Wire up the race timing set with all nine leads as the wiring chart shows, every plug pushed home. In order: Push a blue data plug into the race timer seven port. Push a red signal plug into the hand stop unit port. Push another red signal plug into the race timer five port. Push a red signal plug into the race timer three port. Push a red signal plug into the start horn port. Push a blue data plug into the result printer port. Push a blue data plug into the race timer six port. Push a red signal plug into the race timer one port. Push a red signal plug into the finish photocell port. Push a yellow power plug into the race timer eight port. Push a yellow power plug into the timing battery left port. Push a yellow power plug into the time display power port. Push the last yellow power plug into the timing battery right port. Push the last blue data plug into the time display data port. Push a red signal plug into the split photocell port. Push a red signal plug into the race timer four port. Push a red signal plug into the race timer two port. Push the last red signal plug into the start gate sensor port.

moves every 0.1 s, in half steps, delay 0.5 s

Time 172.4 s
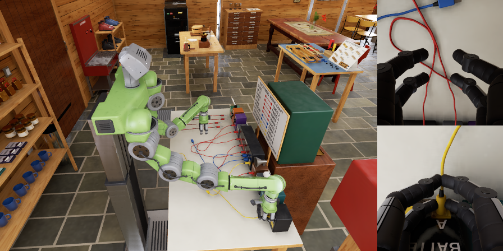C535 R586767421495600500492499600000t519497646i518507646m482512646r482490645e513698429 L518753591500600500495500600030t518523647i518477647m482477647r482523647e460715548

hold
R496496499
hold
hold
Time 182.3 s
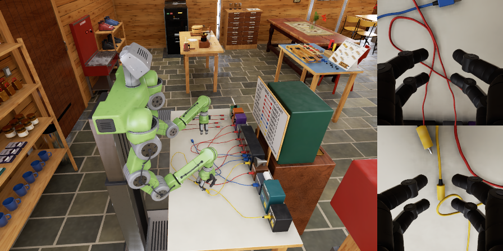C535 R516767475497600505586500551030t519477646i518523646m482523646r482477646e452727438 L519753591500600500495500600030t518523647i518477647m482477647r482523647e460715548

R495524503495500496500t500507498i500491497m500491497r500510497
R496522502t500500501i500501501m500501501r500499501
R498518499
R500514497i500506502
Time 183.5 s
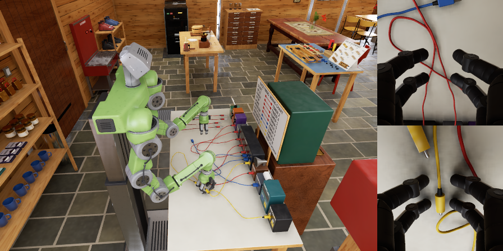C535 R516775475499600502586500551027t519479646i518521647m482521647r482479647e451729437 L519753591500600500495500600030t518523647i518477647m482477647r482523647e460715548

hold
R496500502503500503500
hold
hold
R498506499t500502500i500497500m500497500r500503500
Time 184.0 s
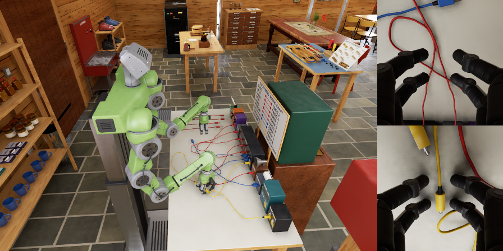C535 R516775475499600503586499551027t519479646i518521647m482521647r482479647e450730437 L519753591500600500495500600030t518523647i518477647m482477647r482523647e460715548

R497512497t500505500i500495500m500495500r500505500
R497512497i500495500r500505500
Rt500505500i500495500m500495500
Rt500505500i500495500m500495500r500505500
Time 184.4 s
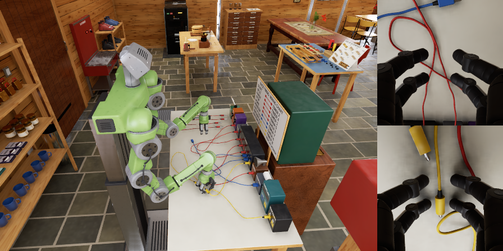C535 R515775476497600505586500551027t519479646i518521647m482520647r482479647e451729437 L519753591500600500495500600030t518523647i518477647m482477647r482523647e460715548

Rt500505500i500495500m500495500
R497512497t500505500i500494500m500495500
Rt500505500i500494499r500504500
Rt500505500i500494499m500495500
Rt500505500i500495500
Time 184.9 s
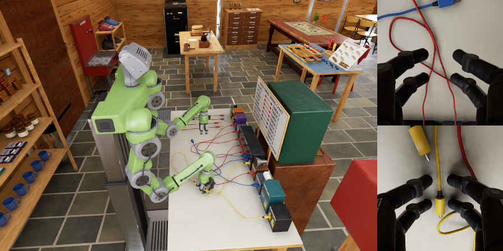C535 R515775476498600505586499551017t519484646i518516647m482518646r482480646e451730437 L519753591500600500495500600030t518523647i518477647m482477647r482523647e460715548

Rt500505500i500496500m500496500r500504500
Rt500505500i500495500m500496500r500504501
Rt500506500i500494500
Ri500493499m500496500
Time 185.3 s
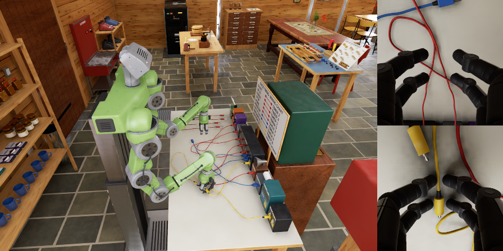C535 R515775476498600505586499551004t519490646i518510647m482515646r482483646e451730437 L519753591500600500495500600030t518523647i518477647m482477647r482523647e460715548

Rt500509496i500487494m500490497r500510497
Rt500523486i500468479m500470484r500529485
Rt500534475i500454462m500457469r500544470
Rt500537472i500451456m500454464r500546465
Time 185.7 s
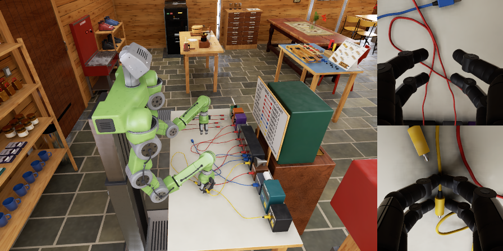C535 R515775476498600505586499552000t519494647i518507647m482513646r482485646e451730437 L519753591500600500495500600030t518523647i518477647m482477647r482523647e460715548

R497512497499500502500i500451457r500546466
Rt499535473m500456465
hold
hold
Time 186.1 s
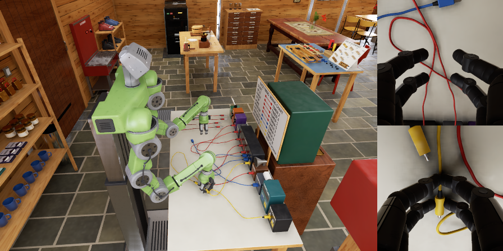C535 R515775476498600505586499551000t519496648i518506648m482511646r482487646e451730437 L519753591500600500495500600030t518523647i518477647m482477647r482523647e460715548

R495502496
R494494498
R490482510498500499500
R485466522
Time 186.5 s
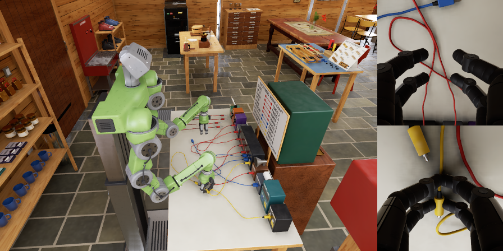C535 R515775476497600505586500551000t519497647i518506647m482509645r482487645e451730438 L519753591500600500495500600030t518523647i518477647m482477647r482523647e460715548

R488450518495500496500
R494440508493500497500
R496442502494500498500
R498450499
R498470499498500499500
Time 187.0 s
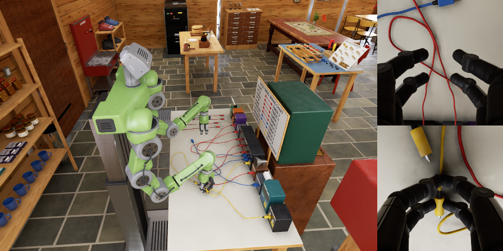C535 R514774477497600504586500551000t519498647i518506648m482510645r482487645e451729438 L519753591500600500495500600030t518523647i518477647m482477647r482523647e460715548

hold
R498500499500500500500
hold
R504500495
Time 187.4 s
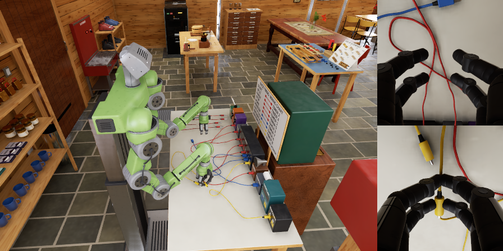C535 R513761480500600500586500551000t518498647i518506648m482510645r482487645e453724439 L519753591500600500495500600030t518523647i518477647m482477647r482523647e460715548

R526500477500498500500
R555500457500492500500
R584500437500474500500
R599500425502454501500
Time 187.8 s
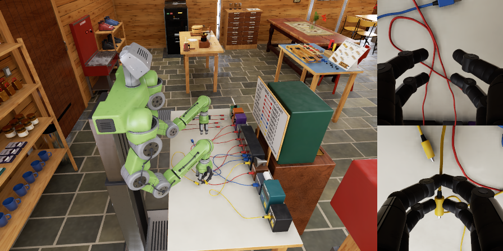C535 R513759480500600500586500551000t518498647i518506648m482510645r482487645e453723439 L519753591500600500495500600030t518523647i518477647m482477647r482523647e460715548

R600498424502440501500
R593498429501434498500
R588498432501432498500
R587498434501432498500
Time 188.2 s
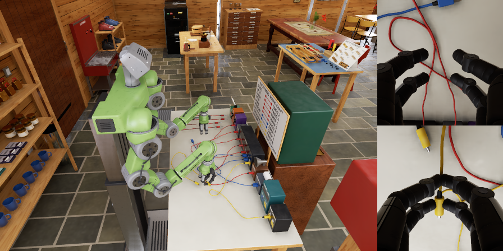C535 R519759475500600500585500553000t518498647i518506648m482510645r482487645e455723440 L519753591500600500495500600030t518523647i518477647m482477647r482523647e460715548

R592500433500432500500
R596504431500434500500
R594514437500446500500
R586526451500462497500
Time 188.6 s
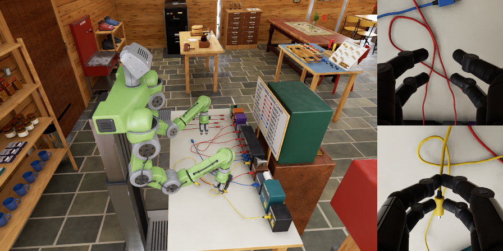C535 R539759460498600501558501581000t518498647i518506648m482510645r482487645e469719441 L519753591500600500495500600030t518523647i518477647m482477647r482523647e460715548

R564534472500480497500
R541536487500492497500
R520524498
hold
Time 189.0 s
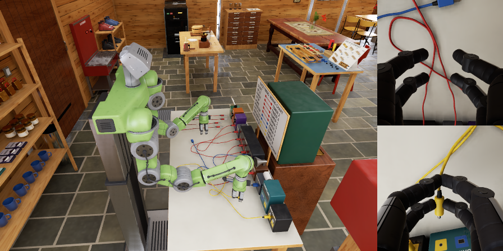C535 R558760446496600501514500599000t518498647i518506648m482510645r482487645e485712439 L519753591500600500495500600030t518523647i518477647m482477647r482523647e460715548

hold
hold
hold
hold
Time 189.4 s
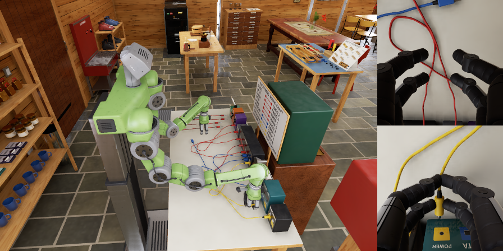C535 R573767439496600500496500600000t518498647i518506648m482510645r482487645e498708437 L519753591500600500495500600030t518523647i518477647m482477647r482523647e460715547

R497500500
R497500500
hold
hold
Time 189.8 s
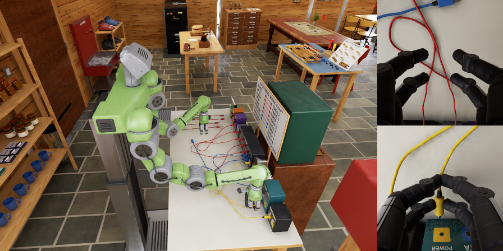C535 R573768439497600500496500600000t518498647i518506648m482510645r482487645e498709437 L519753591500600500495500600030t518523647i518477647m482477647r482523647e460715547

R520498501500494500500
R542496503500490500500
R542496503
R529498503
R516498500
R511496499500498497500
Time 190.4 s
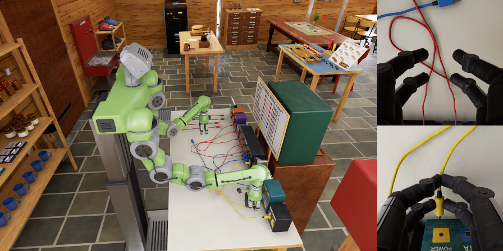C535 R575768439496600500495500600000t518498647i518506648m482510645r482487645e500708437 L519753591500600500495500600030t518523647i518477647m482477647r482523647e460715548

R507498498
R506496499
hold
hold
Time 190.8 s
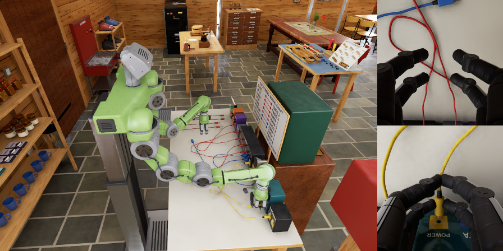C535 R582768440496600500492500600000t518498647i518506648m482510645r482487645e506704437 L519753591500600500495500600030t518523647i518477647m482477647r482523647e460715548

R503498500
R510496500
R516494500
R520490501
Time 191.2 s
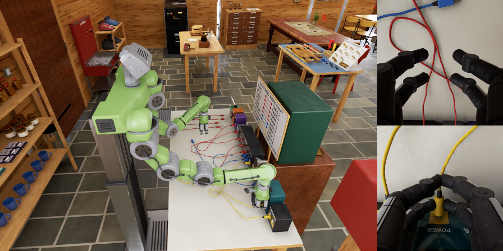C535 R583768440497600500491500600000t518498647i518506648m482510645r482487645e508702437 L519753591500600500495500600030t518523647i518477647m482477647r482523647e460715547

R523490500
R523492500
R521492499
hold
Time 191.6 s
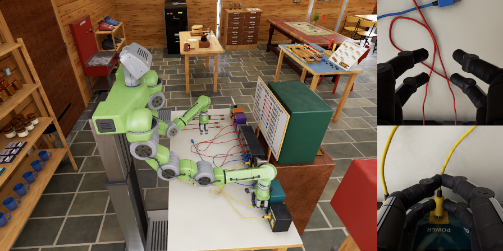C535 R583768440496600500491500600000t518498647i518506648m482510645r482487645e508702437 L519753591500600500495500600030t518523647i518477647m482477647r482523647e460715548

hold
hold
R506494499
R496496499
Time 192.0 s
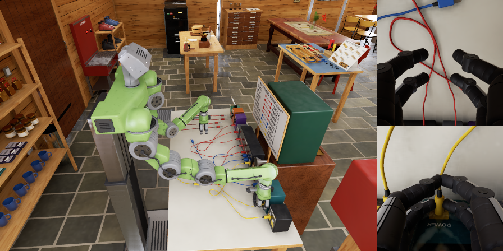C535 R585767440497600500492500600000t518498647i518506648m482510645r482487646e510700437 L518753591500600500495500600030t518523647i518477647m482477647r482523647e460715548

R494498501
R494498501
hold
hold
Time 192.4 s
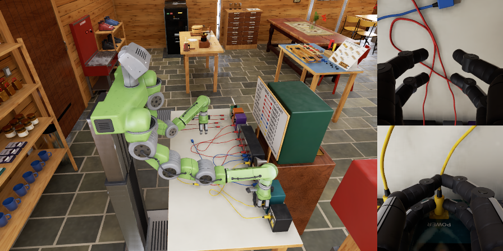C535 R585767440497600500492500600000t518498647i518506648m482510645r482487646e511700437 L518753591500600500495500600030t518523647i518477647m482477647r482523647e460715548

Rt500534474i500452458m500457466
R497498500t500523483i500463472m500467478r500535478
Rt500499495i500491492m500491494r500511494e507478501
R497498500500500500500t500482500i500514499m500511501r500492501
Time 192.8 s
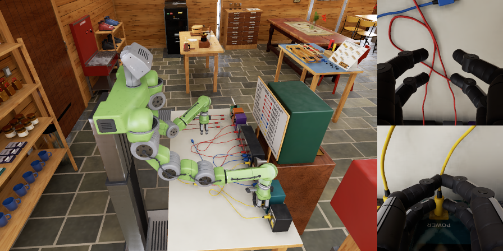C535 R585767440497600500491500600000t518498647i518506648m482509645r482487646e509702437 L519753591499600500495500600030t518523647i518477647m482477647r482523647e460715548

Rt500480501i500518500m500514501r500490501
Rt500485502i500519502m500515502r500489501
Ri500510501m500508501r500493501
Ri500503500m500502500r500498500
hold
